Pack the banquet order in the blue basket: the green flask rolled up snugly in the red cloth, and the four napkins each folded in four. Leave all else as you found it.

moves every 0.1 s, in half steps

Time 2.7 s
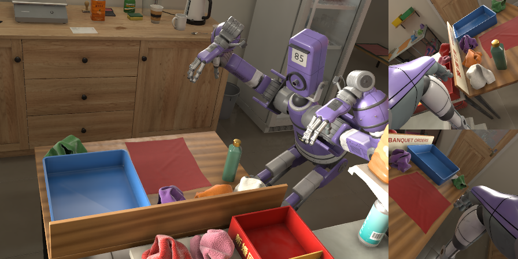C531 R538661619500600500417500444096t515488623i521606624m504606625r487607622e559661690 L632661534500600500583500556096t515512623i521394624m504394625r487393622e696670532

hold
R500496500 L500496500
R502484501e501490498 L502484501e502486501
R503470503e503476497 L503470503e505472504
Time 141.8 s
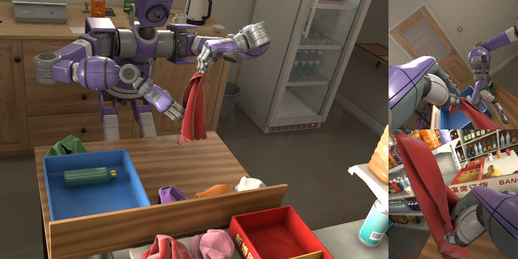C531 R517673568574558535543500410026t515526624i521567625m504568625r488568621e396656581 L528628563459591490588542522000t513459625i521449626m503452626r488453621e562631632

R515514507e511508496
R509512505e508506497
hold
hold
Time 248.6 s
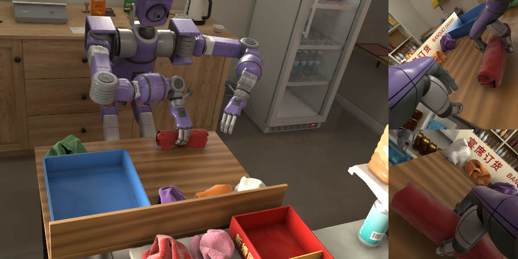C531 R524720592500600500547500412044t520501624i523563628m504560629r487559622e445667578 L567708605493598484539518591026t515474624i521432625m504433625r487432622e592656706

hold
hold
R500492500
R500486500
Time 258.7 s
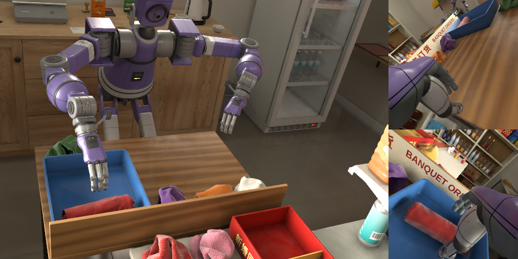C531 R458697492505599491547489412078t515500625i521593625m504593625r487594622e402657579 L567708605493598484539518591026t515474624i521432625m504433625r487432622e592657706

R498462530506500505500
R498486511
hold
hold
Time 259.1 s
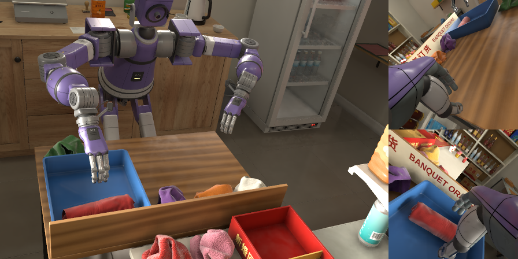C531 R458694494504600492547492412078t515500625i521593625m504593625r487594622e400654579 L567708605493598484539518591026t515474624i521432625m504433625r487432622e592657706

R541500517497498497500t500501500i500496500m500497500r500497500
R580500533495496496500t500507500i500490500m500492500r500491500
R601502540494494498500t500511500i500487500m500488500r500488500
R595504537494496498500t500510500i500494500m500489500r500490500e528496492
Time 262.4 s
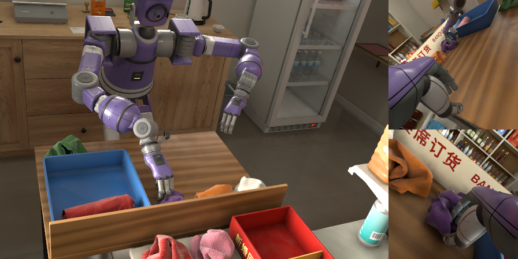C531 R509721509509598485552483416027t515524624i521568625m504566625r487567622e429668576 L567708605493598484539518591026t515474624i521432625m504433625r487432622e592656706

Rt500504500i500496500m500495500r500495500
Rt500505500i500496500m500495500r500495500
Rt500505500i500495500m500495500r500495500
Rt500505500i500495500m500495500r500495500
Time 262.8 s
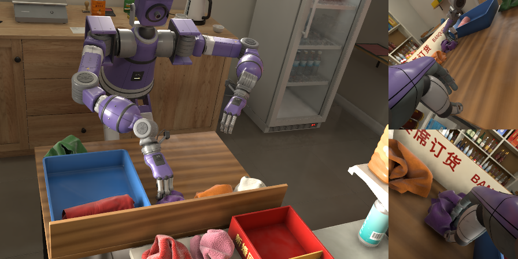C531 R509721509509598485552483416016t515530624i521563625m504560625r487561622e429668576 L567708605493598484539518591026t515474624i521432625m504433625r487432622e592656706

Rt500505500i500495500m500495500r500495500
Rt500505500i500495500m500495500r500495500
Rt500505500i500495500m500495500r500495500
Rt499505500i500495500m500495500r500495500
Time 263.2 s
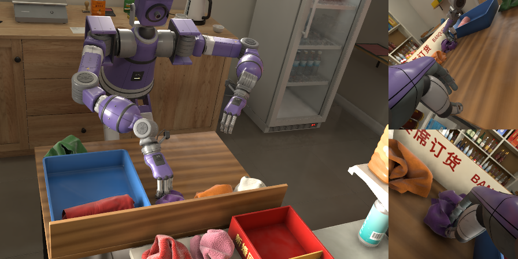C531 R509721509509598485552483416004t516536625i521557626m504553626r487554622e429668576 L567708605493598484539518591026t515474624i521432625m504433625r487432622e592656706

Rt499505500i500495500m500495500r500495500
Rt500505500i500494500m500494500r500494500
Rt500506500i500494500r500495500
Rt500507499i500493498
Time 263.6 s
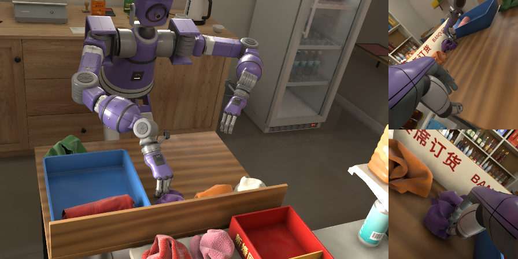C531 R509721509509598485552483416000t515539625i521552626m504548626r487548622e429668576 L567708605493598484539518591026t515474624i521432625m504433625r487432622e592656706

Rt500507499
Rt501507498m500498499
Rt502516495i499491497m500496498
Rt503523491i498488495m500494497
Rt503526489i498486494m501494496
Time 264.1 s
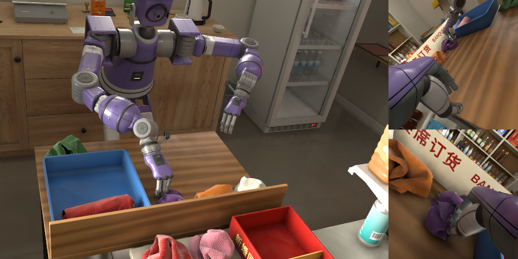C531 R509721509509598485552483416000t514539626i521551626m504546625r487547622e429668576 L567708605493598484539518591026t515474624i521432625m504433625r487432622e592656706

hold
Rm501495497
hold
Rt505523491
hold
R499496502
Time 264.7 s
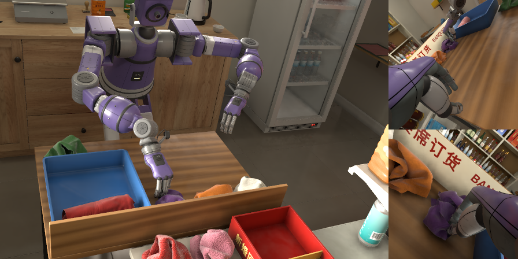C531 R509721509509598485552483416000t512541625i518551626m504546625r487547622e429668576 L567708605493598484539518591026t515474624i521432625m504433625r487432622e592656706

R499478507e490482496
R498456511
R498444517
R497442516
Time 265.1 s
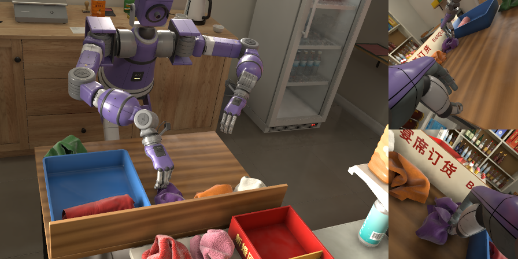C531 R509713512509598485552482416000t512541625i518551626m504546625r487547622e426664575 L567708605493598484539518591026t515474624i521432625m504433625r487432622e592657706

R498442517
R497450516
R499466510
hold
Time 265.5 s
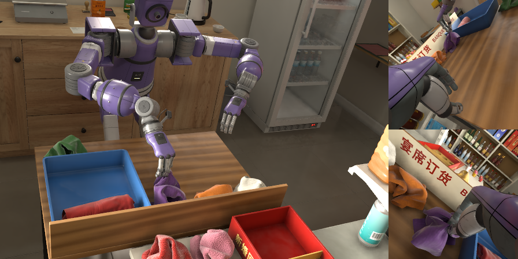C531 R509704514509598485552483416000t512541625i518551626m504546625r487547622e423660575 L567708605493598484539518591026t515474624i521432625m504433625r487432622e592657706

R500498500
hold
hold
hold
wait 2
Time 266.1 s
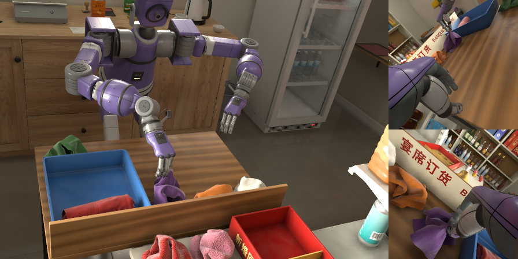C531 R509704514509598485552483416000t512541625i518551626m504546625r487547622e424660575 L567708605493598484539518591026t515474624i521432625m504433625r487432622e592657706

R497476513502494501500 L502486491505494510500t500503500i500498500m500497500r500497500
R495448527504490501500e483468498 L502472483511490520500t500504500i500496500m500496500r500496500
R494432534506488502500e479458500 L501464477513488525500t500504500m500496500r500496500e505492470
R495434536505490504500 L501466477513488525500
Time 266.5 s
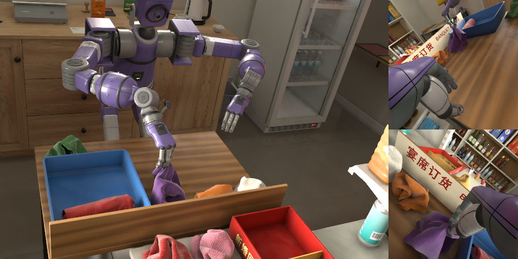C531 R508696519509599488557485419000t512541625i518551626m504546625r487547622e421655575 L567703602483598489532516594033t515477624i521429625m504429625r487428622e592656703

R498434536505490504500 L503464476513486525500
R500434537505488504500 L501466477513486525500
R503434537505488504500 L500466476510488525500
R503432537506488502500 L498466475512488526500
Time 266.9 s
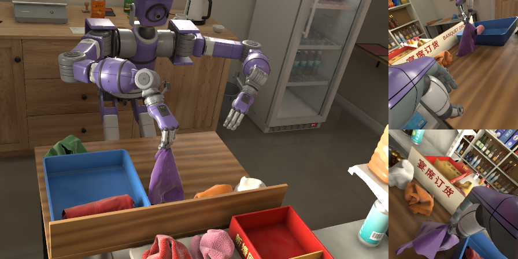C531 R508682526507599491563489423000t512541625i518551626m504546625r487547622e419648575 L567696597466594495520512597035t515478624i521428625m504428625r487427622e593655696

R504434538506486502500e502462501 L498464475510486525500
R505434536505484504500 L497466476510486525500
R508430539503482505500 L497466476507486525500
R511432539505480504500 L495466475505486525500
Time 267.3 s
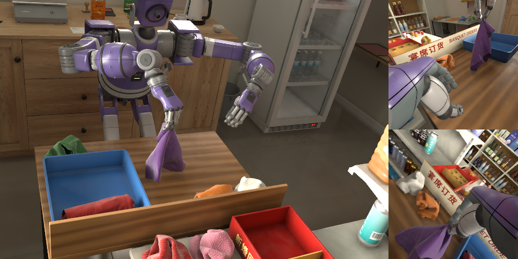C531 R509668534505600495571493430000t512541625i518551626m504546625r487547622e419641576 L565688592450587498509507599035t515478624i521428625m504428625r487427622e593655691

R514434539505480504500 L495466475503486527500
R517432539505478504500 L494466473505486528500e500492482
R521432540503478505500 L491468474506486527500
R523432541503478505500 L490466472505486525500
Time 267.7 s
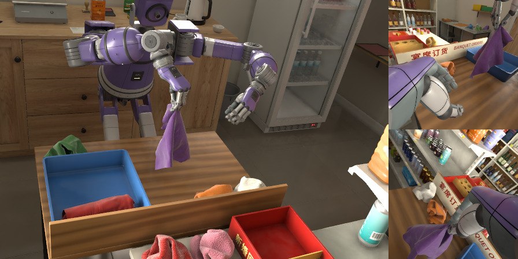C531 R512654543502600498581497442000t512541625i518551626m504546625r487547622e424634578 L563681587435575495498504600035t515478624i521428625m504428625r487427622e593654687

R524432542505480504500 L490468472505484525500
R524436539503482503500 L488468474505486525500
R515460526502488501500 L492478482503492515500
R505484510
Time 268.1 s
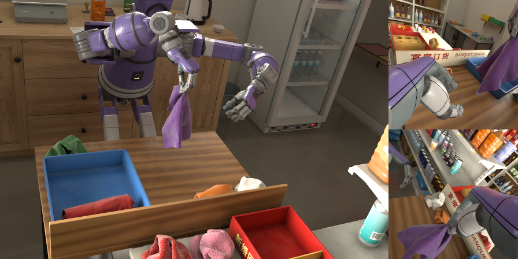C531 R516642550500600500588500452000t512541625i518551626m504546625r487547622e431628580 L561674582424565491489500599035t515478624i521428625m504428625r487427622e593654684

R500498500
hold
hold
hold
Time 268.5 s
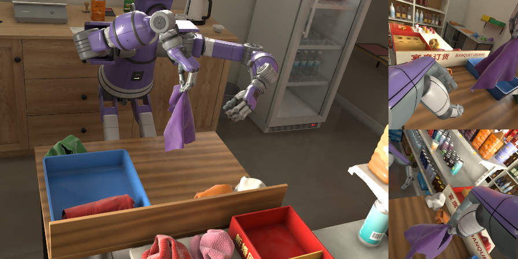C531 R516641550500600500588500453000t512541625i518551626m504546625r487547622e431628580 L561674581424564491488500599035t515478624i521428625m504428625r487427622e593654684

hold
hold
hold
hold
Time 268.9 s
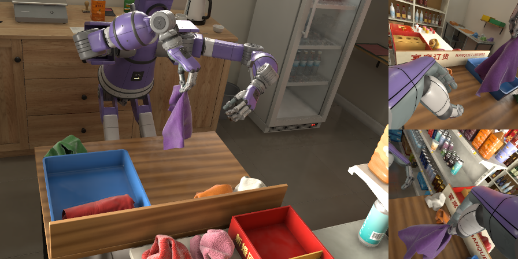C531 R516641550500600500588500453000t512541625i518551626m504546625r487547622e431628580 L561674581424564491488500599035t515478624i521428625m504428625r487427622e593654684

hold
hold
hold
hold
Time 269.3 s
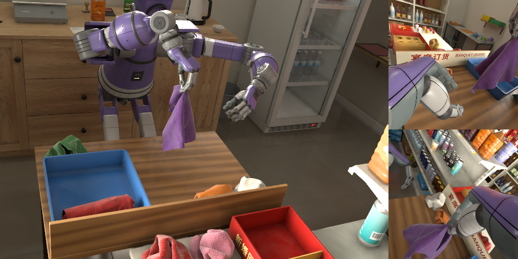C531 R516641550500600500588500453000t512541625i518551626m504546625r487547622e431628580 L561674581424564491488500599035t515478624i521428625m504428625r487427622e593654684

hold
hold
hold
hold
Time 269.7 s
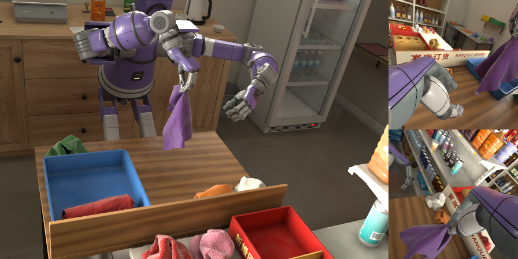C531 R516641550500600500588500453000t512541625i518551626m504546625r487547622e431628580 L561674581424564491488500599035t515478624i521428625m504428625r487427622e593654684

hold
hold
hold
hold
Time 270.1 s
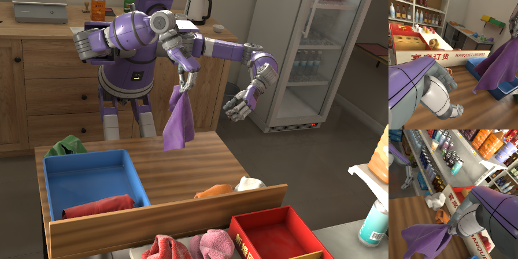C531 R516641550500600500588500453000t512541625i518551626m504546625r487547622e431628580 L561674581424564491488500599035t515478624i521428625m504428625r487427622e593654684

hold
hold
hold
hold
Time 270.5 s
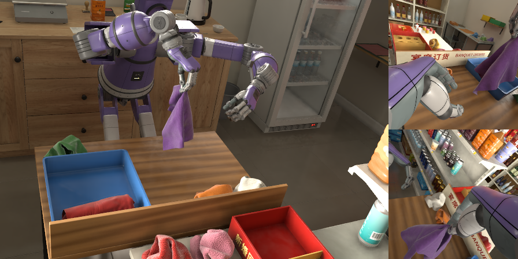C531 R516641550500600500588500453000t512541625i518551626m504546625r487547622e431628580 L561674581424564491488500599035t515478624i521428625m504428625r487427622e593654684

hold
hold
hold
hold
hold
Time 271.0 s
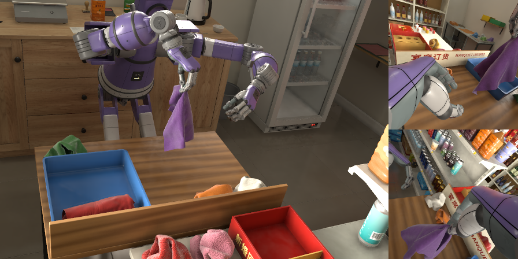C531 R516641550500600500588500453000t512541625i518551626m504546625r487547622e431628580 L561674581424564491488500599035t515478624i521428625m504428625r487427622e593654684

L486526488498494509500
L473552476496488517500
L465566470496486520500
L467562468496486520500
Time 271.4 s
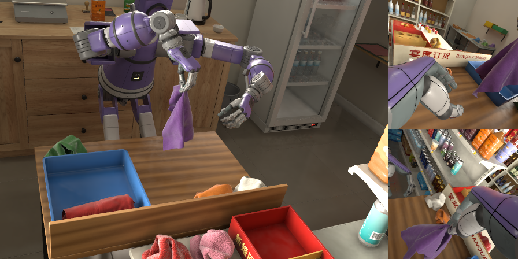C531 R516641550500600500588500453000t512541625i518551626m504546625r487547622e431628580 L556682577419557484482501598035t515478624i521428625m504428625r487427622e593658683

L465562467494484522500
L467562468494484522500e494536482
L464564469494486522500e493540478
Re497494503 L464566469494486522500e488556477
